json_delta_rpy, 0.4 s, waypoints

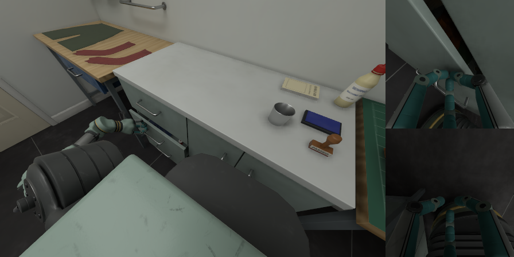R 132 -419 -21, 0 0 -100, -87 50 0, 24, tips 0 -20 147, 18 10 146, -17 10 147. L 335 588 128, 75 -18 -64, 63 -14 77, 5, tips 0 8 145, 10 -6 147, -10 -6 147. Base. Head 34 52. Camera 83 43 763, 51 35 -78, 57 -82 0

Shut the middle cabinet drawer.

{"right": {"position": {"x": 0.6, "y": -0.2, "z": -0.3}, "rotation": {"roll": 0.0, "pitch": 0.3, "yaw": 0.3}, "thumb": {"thumb_x": 0.0, "thumb_y": 0.2, "thumb_z": 0.0}, "index": {"index_x": 0.5, "index_y": 0.7, "index_z": 0.5}, "middle": {"middle_x": 0.1, "middle_y": 0.0, "middle_z": 0.0}}, "left": {"position": {"x": 13.4, "y": -0.9, "z": -0.1}, "rotation": {"roll": 0.3, "pitch": -0.7, "yaw": 0.0}, "grip": 0.10, "thumb": {"thumb_x": 0.0, "thumb_y": 13.4, "thumb_z": 5.7}, "index": {"index_x": -0.2, "index_y": 0.2, "index_z": -0.1}, "middle": {"middle_x": 0.1, "middle_y": 0.0, "middle_z": 0.0}}, "base": {"forward": -0.2, "left": 0.0, "turn_left": 0.0}}
